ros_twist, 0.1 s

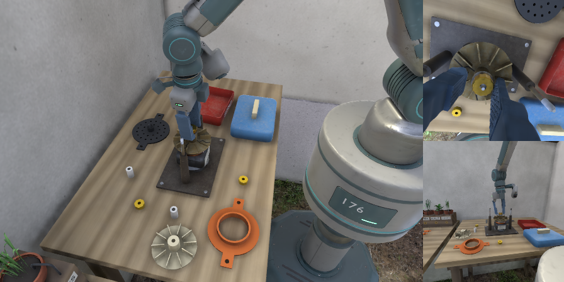R 253 -460 141, -14 -3 -99, -96 -24 14, 36. Base. Camera 711 -124 620, -61 -38 -69, -52 85 0

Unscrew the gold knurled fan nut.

twist: {linear: {x: 0.004, y: 0.024, z: -0.002}, angular: {x: 0.00, y: 0.00, z: -1.96}}
gripper: {position: 0.036}
cmd_vel: {linear: {x: 0.000, y: 0.000}, angular: {z: 0.00}}
